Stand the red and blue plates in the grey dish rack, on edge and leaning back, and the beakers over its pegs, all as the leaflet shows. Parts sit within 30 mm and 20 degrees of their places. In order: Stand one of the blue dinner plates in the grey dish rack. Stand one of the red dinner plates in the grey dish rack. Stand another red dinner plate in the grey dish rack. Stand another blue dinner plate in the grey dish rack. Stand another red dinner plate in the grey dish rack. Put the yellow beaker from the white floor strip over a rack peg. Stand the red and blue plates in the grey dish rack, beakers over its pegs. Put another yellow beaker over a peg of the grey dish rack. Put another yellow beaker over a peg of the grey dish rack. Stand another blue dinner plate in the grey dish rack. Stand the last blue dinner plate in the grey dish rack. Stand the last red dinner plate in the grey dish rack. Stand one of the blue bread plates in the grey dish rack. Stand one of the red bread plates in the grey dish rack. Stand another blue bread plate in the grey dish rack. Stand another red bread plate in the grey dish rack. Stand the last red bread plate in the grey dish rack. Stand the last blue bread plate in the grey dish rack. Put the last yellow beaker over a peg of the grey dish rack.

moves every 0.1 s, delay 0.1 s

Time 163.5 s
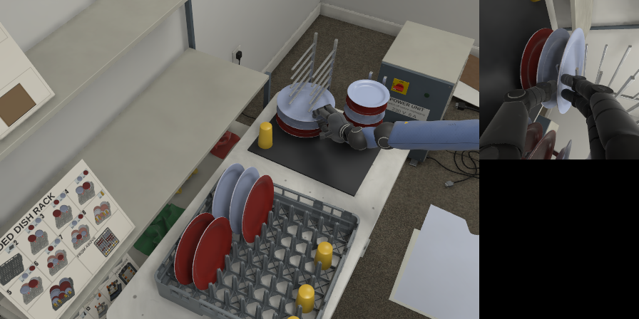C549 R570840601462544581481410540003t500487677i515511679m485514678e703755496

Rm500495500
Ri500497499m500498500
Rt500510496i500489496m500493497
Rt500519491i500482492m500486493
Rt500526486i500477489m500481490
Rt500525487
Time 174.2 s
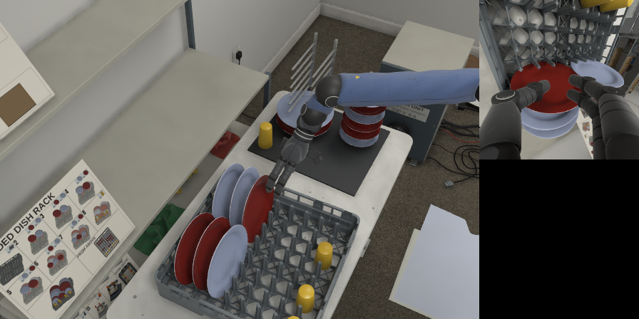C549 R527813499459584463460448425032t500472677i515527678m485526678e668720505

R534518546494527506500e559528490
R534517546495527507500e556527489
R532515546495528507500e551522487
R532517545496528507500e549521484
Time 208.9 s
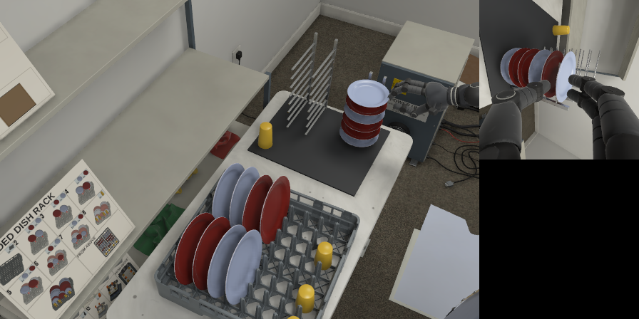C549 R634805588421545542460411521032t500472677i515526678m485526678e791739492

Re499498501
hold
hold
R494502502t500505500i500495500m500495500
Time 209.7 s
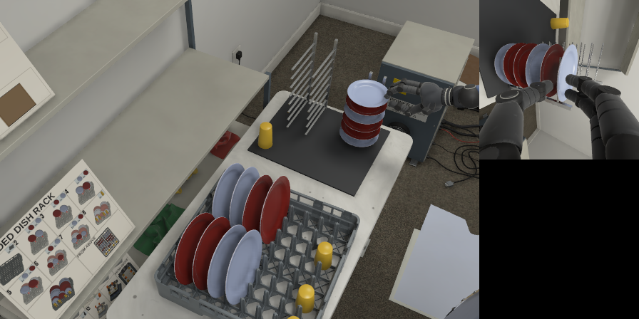C549 R630808592422544544462410522020t500478677i515520678m485521678e787740494

R493502502t500506500i500494500m500494500
R496500500t500505500i500494500m500494500
Rt500505500i500494500m500494500
Rt500505500i500494500m500494500
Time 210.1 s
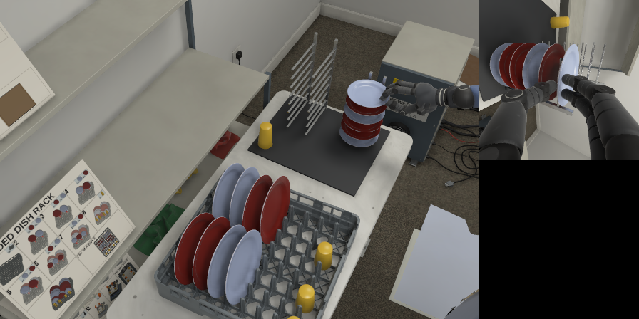C549 R628809594422544544462410522006t500485677i515513679m485514678e784742497

Rt500506500i500494500m500494500
Rt500505498i500496498m500496498
Rt500514492i500488494m500489494
Rt500523487i500481490m500482491
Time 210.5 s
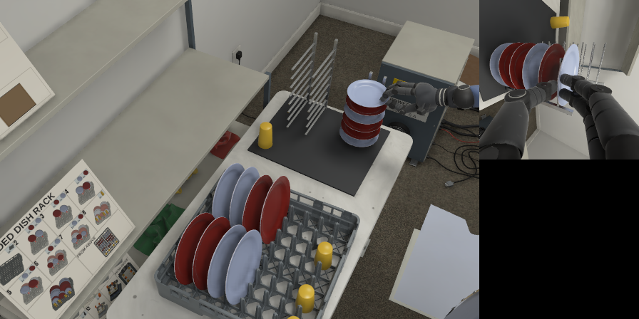C549 R628809594422544545462410522000t500488677i515510679m485510679e784742497

Rt500525486i500480490m500481491
Ri500480490m500481491
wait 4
R500498499
hold
hold
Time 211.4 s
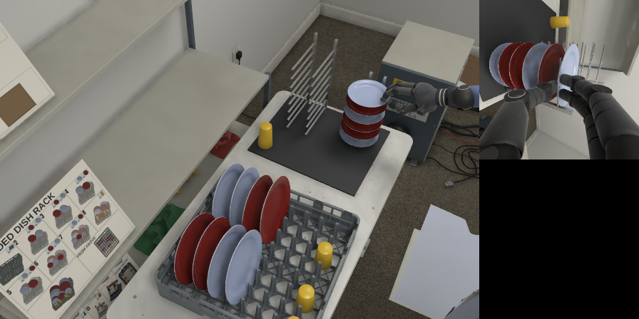C549 R628809594422543545463410522000t500489676i515509678m485509678e784742497

R500498499
hold
R501497498
R505490494500500498500
R509480491499500497500
R511467488495500492500
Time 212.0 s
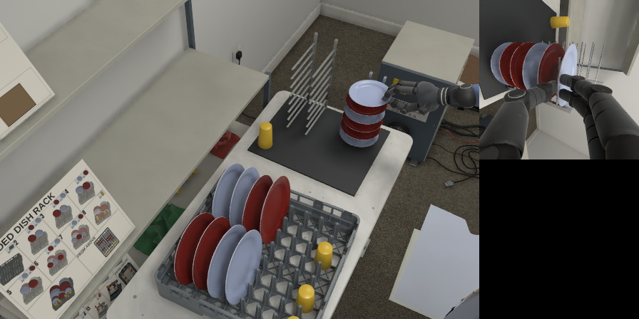C549 R630807593422545545461410522000t500489676i515509678m485509678e785741496

R511459487492500486500
R507456491489500481500e487471514
R503459494488499479500e472469526
R499462493489495477500
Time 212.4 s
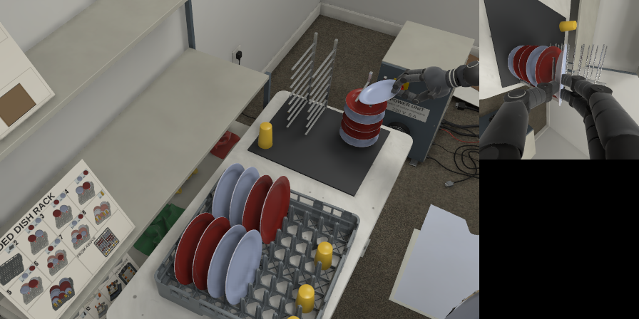C549 R634792589433563538445423531000t500490675i515509678m485509678e786733497

R496466487492488477500
R492471482496481481500
R490480479500475485500
R487487477502473489500
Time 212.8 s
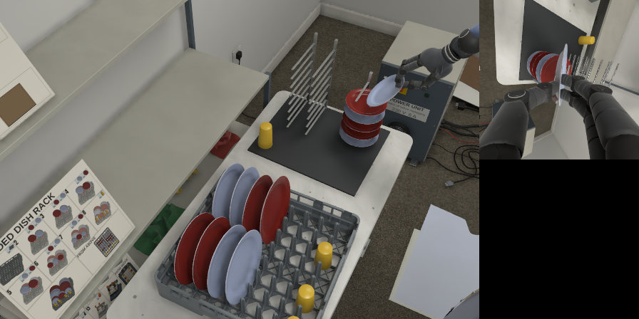C549 R633781583447582521421443523000t500490675i515509678m485509678e772721507

R484491475503472491500
R478495470504472492500e477486513
R472497465505472494500
R468500461506472495500
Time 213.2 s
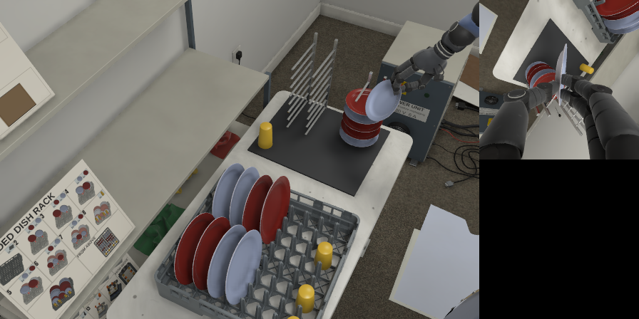C549 R626779572452587506413453486000t500490675i515509678m485509678e763715512

R466503459507472496500t500523488i500479489m500480490
R463504457508472497500
R462506455508472498500e472495512
R460507455508473498500e471494512
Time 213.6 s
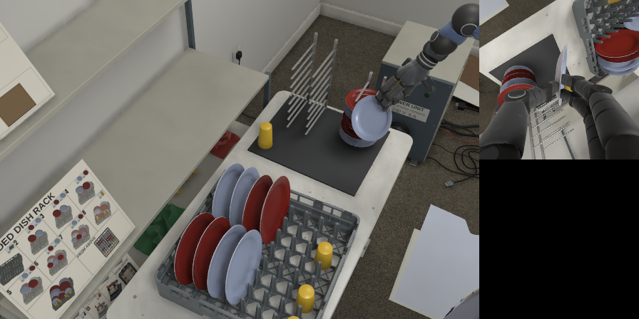C549 R612781555456590497424461448000t500490675i515509678m485509678e753713517

R459507454508473499500
R459509453508472499500
R458508453508472500500
R458510453508473500500e462498512
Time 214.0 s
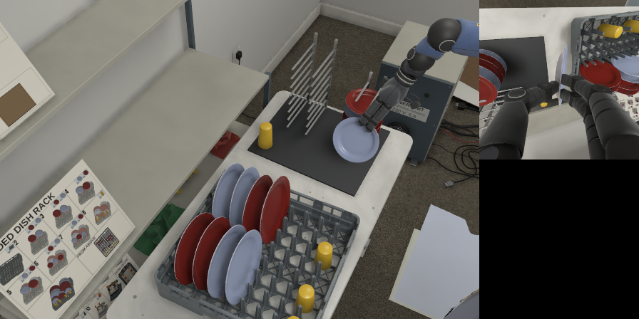C549 R595785536460591492451471418000t500490675i515509678m485509678e739711523

R458511453509473501500e460496510
R457510453509473501500
R457511452508473502500
R457510452508473502500
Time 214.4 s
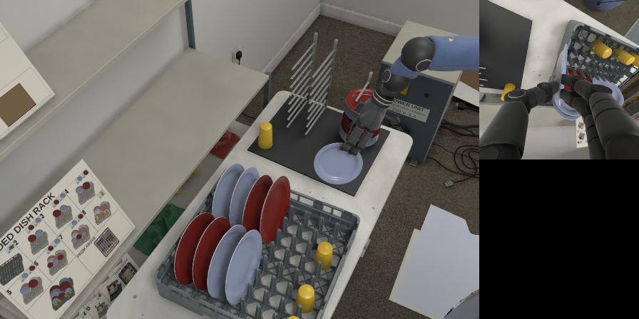C549 R578790516463592488487482402000t500490675i515509678m485509678e720709527

R457511453508473503500e453502506
R456510453508473504500e452501504
R456510454507473504500e451501502
R456511454507473504500e449504500
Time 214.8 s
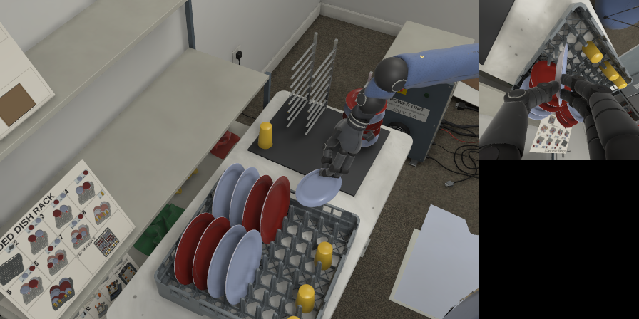C549 R560795497465592484527494404000t500490675i515509678m485509678e699708530

R456510455507473505500e450504498
R457511456506473506500e451507496
R457511457505473507500e454509495
R460511461504475507500t500522489e458509494
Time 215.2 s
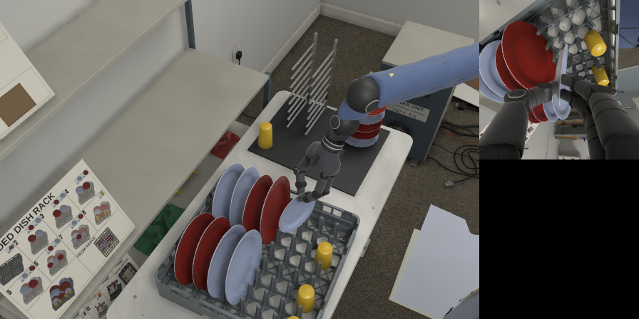C549 R541801478466592479563505422000t500490675i515509678m485509678e676709529

R465509465503477506500
R473506474502482505500
R482504482502488504500
R490501490501494503500
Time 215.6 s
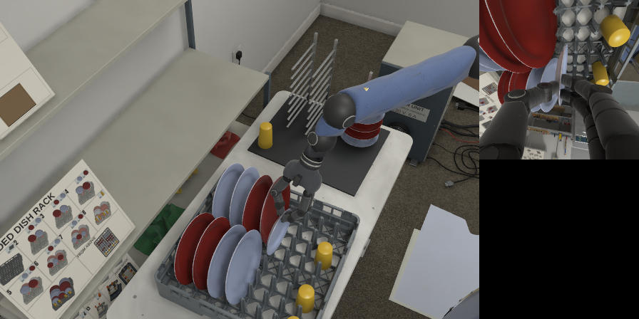C549 R528805465467590472582513445000t500490675i515509678m485509678e659711526

hold
hold
R499507501498498497500
R498517502496497494500
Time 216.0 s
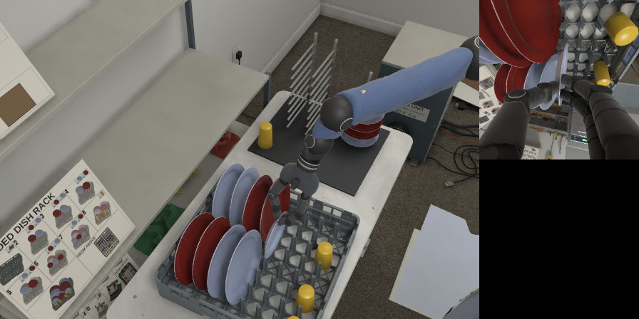C549 R526805464466590471584515448000t500490675i515509678m485509678e657712525

R498529501497498495500
R500537499499499497500
R502539498e496522501
R502537498
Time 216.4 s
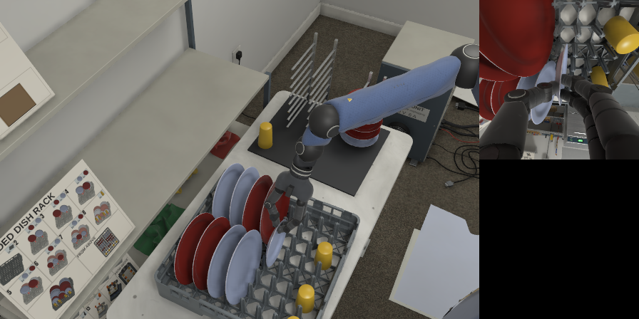C549 R526818464473590466587507450000t500490675i515509678m485509678e652718524

R502528498
R501520498
R500508499
hold
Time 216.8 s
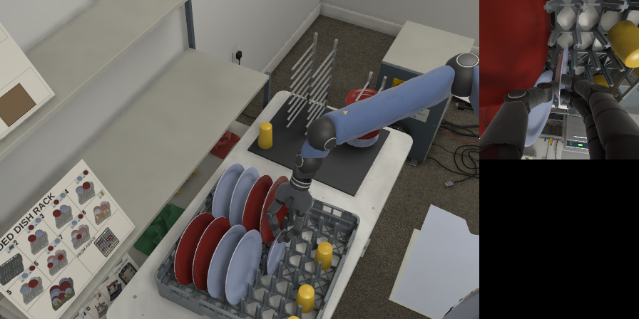C549 R527830464473590467586507450000t500490675i515509678m485509678e651726524

hold
hold
R500499498t500511495i500489495m500489495
Rt500499500i500499500m500499500
R501498497t500499500i500501500m500501500
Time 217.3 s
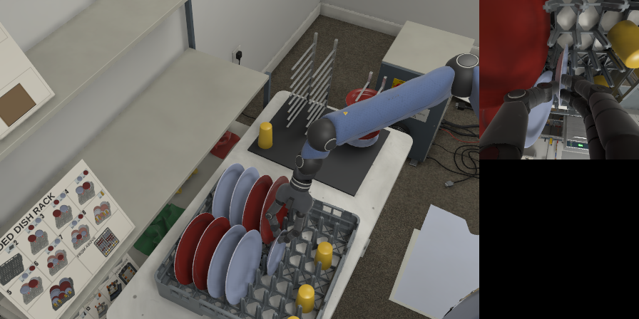C549 R527830464473590467586507450000t500490676i515509678m485510678e651726524

R502496498t500498500i500503500m500503500
R503487500t500497499i500504499m500504499
R504478503500502499500t500492500i500509500m500508500
R508473507498509497500t500486501i500515500m500514500
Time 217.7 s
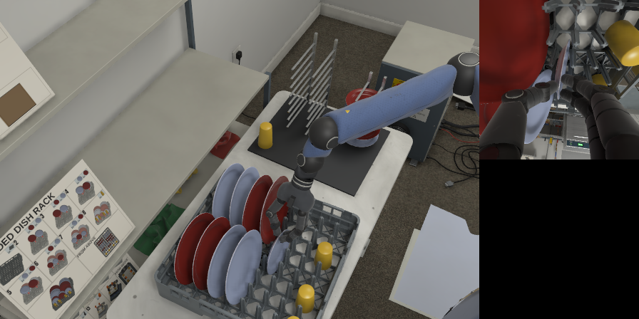C549 R528826464473590467586507450005t500486675i515513678m485513678e652725525

R511474511495517494500i500512500
R513481513494523492500e518496505
R512490512493525491500t500497500e516501505
R513495513493526491500
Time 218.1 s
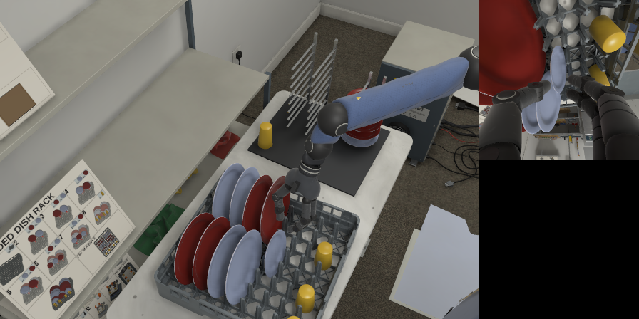C549 R533818469472591468570497429030t500473677i515526678m485526678e659721526

R514495515492527491500
R520497520491527493500
R525496526491526495500
R531495532490526496500
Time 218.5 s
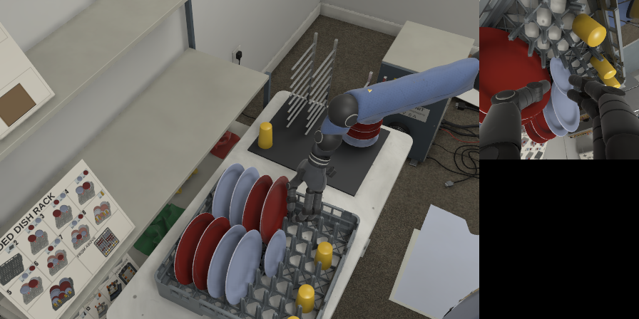C549 R540816477470590468537480409032t500472677i515526678m485526678e669725529

R534495535489526497500e557515505
R537495538489526499500e564515503
R538494541489527500500e570513499
R541495543488527501500
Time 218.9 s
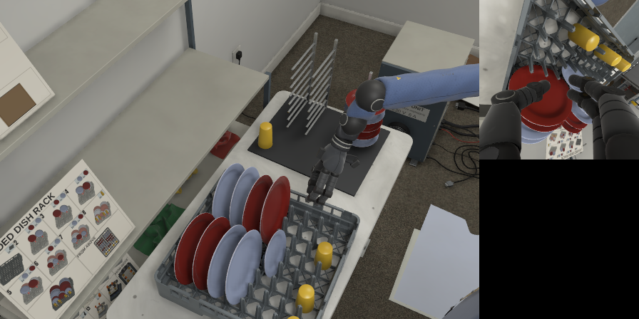C549 R554814493461586468500465406032t500472677i515526678m485526678e693730531

R542493545488526502500
R543495545488526502500
R543495546488526503500e568514484
R544496547489526503500e568511480
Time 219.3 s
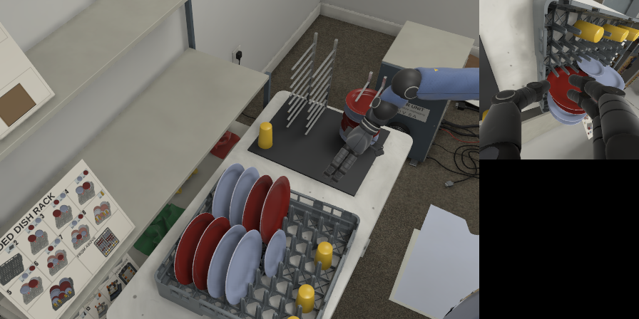C549 R572812513447580471466449421032t500472677i515526678m485526678e722737528

R545495547489526504500e566510477
R545496546490526505500e563513474
R544497547490527506500e560511472
R543499546491527507500e557509470
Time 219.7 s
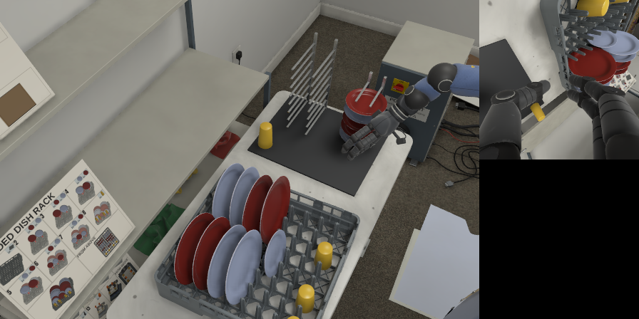C549 R590810533434572482444436447032t500472677i515526678m485526678e749741519

R542499546492527508500e552508470
R541500545493527509500e547507470
R540501544493527509500
R540502544494527510500
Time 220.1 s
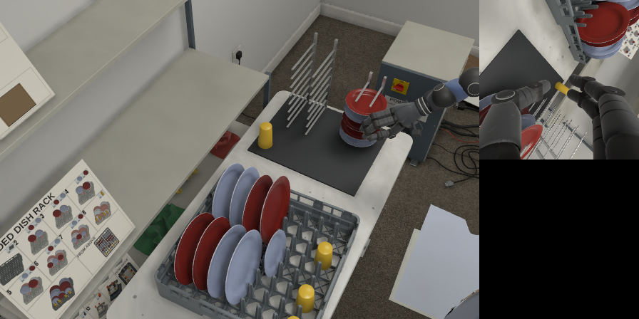C549 R608811554423563502438424480032t500472677i515526678m485526678e771743507

R539503543496527510500
R537504541497528511500
R534505539497527511500
R531506535498525511500e518504483
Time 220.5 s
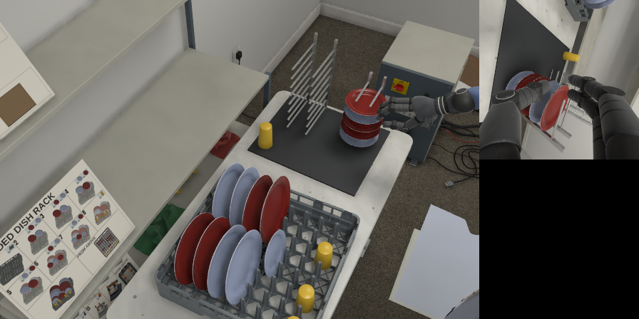C549 R624812573420553528447416509032t500472677i515526678m485527678e785746496

R526506531499522510500
R519504522500517507500
R511502514501512505500
R504501506
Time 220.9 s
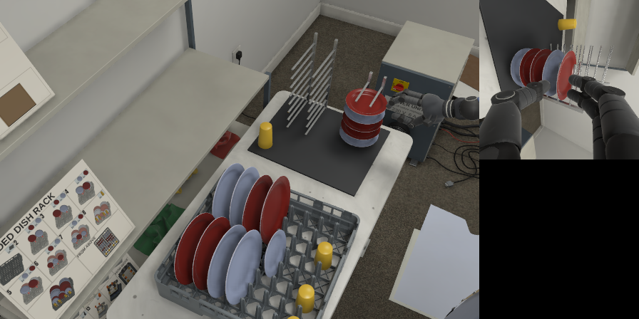C549 R634814586425545548462411525032t500472677i515526678m485527678e791747490

hold
R499499498500501500500
hold
R499498498
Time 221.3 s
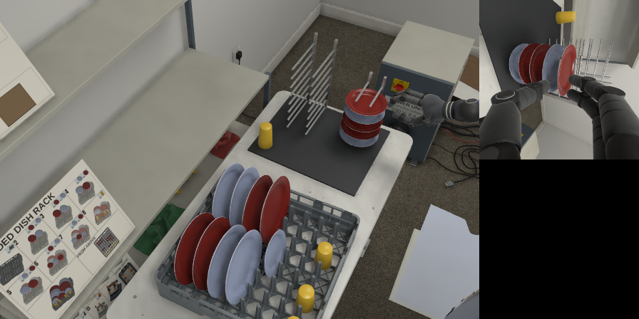C549 R635815587426544551464410526032t500472677i515526678m485527678e791748490

hold
hold
R499498499
R498498499
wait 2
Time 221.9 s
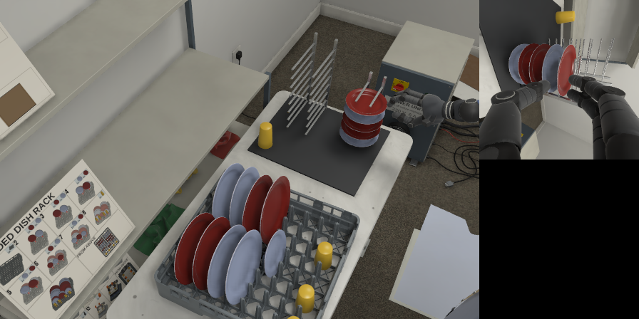C549 R635815587426544551464410526032t500472677i515526678m485527678e791748490

hold
R495501501t500505500i500496500m500495500
R490504503
R486506506t500505500i500496500m500495500
R485506507t500505500i500496500m500495500
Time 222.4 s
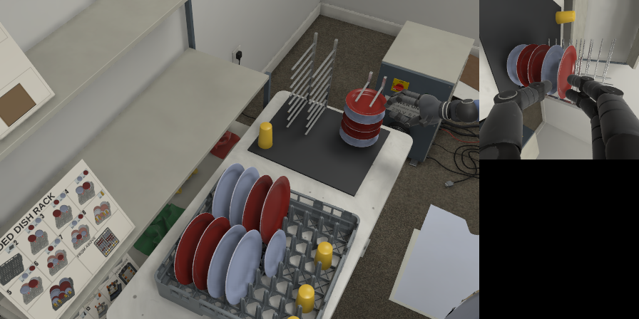C549 R632816588426544551464410526024t500476676i515523678m485523678e789749491

R486506507t500505500i500496500m500495500
R488505506t500505500i500496500m500495500
R492503504t500505500i500496500m500495500
R494501502t500505500i500496500m500495500
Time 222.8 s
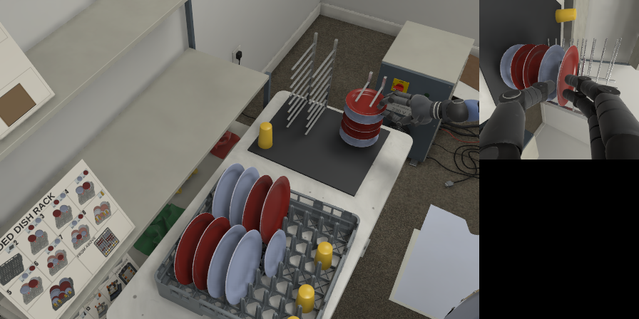C549 R627819592426544551464410526013t500482676i515519678m485517678e784753495

R497500501t500505500i500496500m500495500
Rt500505500i500495500m500495500
Rt500505500i500495500m500495500
Rt500499500i500495500m500499500
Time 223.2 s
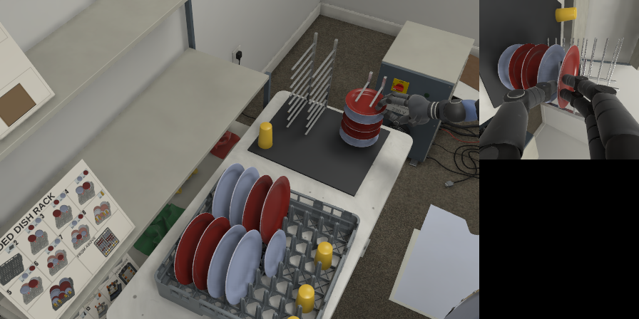C549 R626820593426544551464410526003t500488677i515514678m485512678e782754496

Ri500495500
Rt500502499i500500499m500498499
Rt500513495i500494497m500491496
Rt500522490i500487494m500484493
